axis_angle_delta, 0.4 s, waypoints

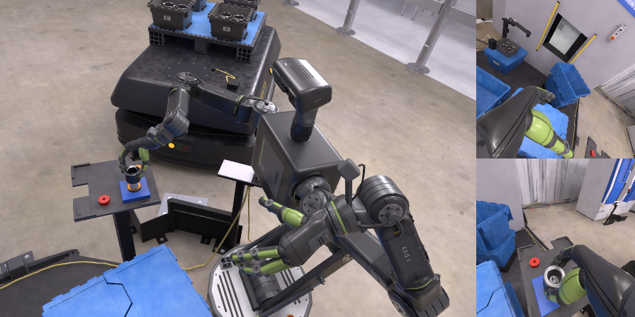R 517 -141 1022, 31 36 -88, 75 -66 -1, 41, tips 15 18 124, 24 73 125, 6 75 125, -10 43 56, -22 41 51. L 338 379 1340, 57 -70 -43, -65 -70 28, 96, tips 15 12 123, 21 -106 124, 4 -106 125, -13 -107 122, -28 -104 102. Base. Camera 528 706 1840, -30 -68 -67, -94 32 10

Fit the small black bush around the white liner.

right position: 0.0 0.0 -2.3; gripper: 2.6; thumb: 0.2 2.1 -0.5; index: -0.1 -1.0 -0.2; middle: 0.0 -1.2 -0.3; ring: 0.0 0.0 0.1; little: 0.1 0.0 0.0
left position: 0.0 0.0 0.0; rotation: 0.23 -0.97 -0.01 0.1
base: 0.0 0.0 0.0
